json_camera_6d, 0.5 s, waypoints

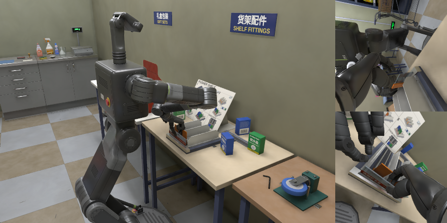R 59 131 1563, 13 94 32, 87 -26 42, 11, tips 15 34 124, 23 60 125, 6 60 125, -10 41 60, -22 40 54. L 5 55 1644, 27 91 -33, 88 -10 46, 14, tips 15 -32 124, 24 -61 126, 6 -62 125, -10 -40 66, -21 -39 59. Base. Camera 786, -2 -93 -37
{"right": {"position": [0.059, 0.131, 1.563], "rotation": [-0.479, -0.226, 0.848, 0.869, -0.261, 0.421], "gripper": 0.011, "thumb": [0.015, 0.034, 0.124], "index": [0.023, 0.060, 0.125], "middle": [0.006, 0.060, 0.125], "ring": [-0.010, 0.041, 0.060], "little": [-0.022, 0.040, 0.054]}, "left": {"position": [0.005, 0.055, 1.644], "rotation": [-0.382, 0.412, 0.827, 0.884, -0.097, 0.457], "gripper": 0.014, "thumb": [0.015, -0.032, 0.124], "index": [0.024, -0.061, 0.126], "middle": [0.006, -0.062, 0.125], "ring": [-0.010, -0.040, 0.066], "little": [-0.021, -0.039, 0.059]}, "base": [0.000, 0.000, 0.000]}

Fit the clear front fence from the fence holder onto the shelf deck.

{"right": {"position": [0.058, 0.115, 1.557], "rotation": [-0.480, -0.236, 0.845, 0.870, -0.254, 0.424], "gripper": 0.011, "thumb": [0.015, 0.034, 0.124], "index": [0.023, 0.060, 0.125], "middle": [0.006, 0.059, 0.125], "ring": [-0.010, 0.040, 0.066], "little": [-0.021, 0.039, 0.059]}, "left": {"position": [0.004, 0.055, 1.643], "rotation": [-0.382, 0.412, 0.827, 0.884, -0.097, 0.457], "gripper": 0.014, "thumb": [0.015, -0.032, 0.124], "index": [0.024, -0.061, 0.126], "middle": [0.007, -0.061, 0.125], "ring": [-0.010, -0.040, 0.066], "little": [-0.021, -0.039, 0.060]}, "base": [0.000, 0.000, 0.000]}
